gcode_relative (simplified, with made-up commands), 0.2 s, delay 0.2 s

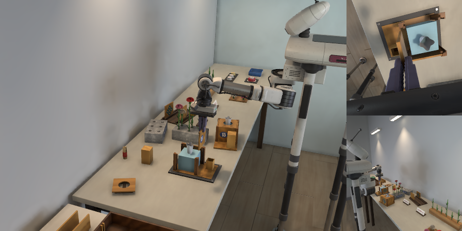R 536 493 1025, 0 4 -100, 100 0 0, 5. Base. Camera 136 1923 1742, 33 -86 -40, -93 -36 2

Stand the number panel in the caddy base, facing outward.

G91 G1 X0.1 Y0.3 Z-1.3 A0.1 B0.2 C0.0 S0.0
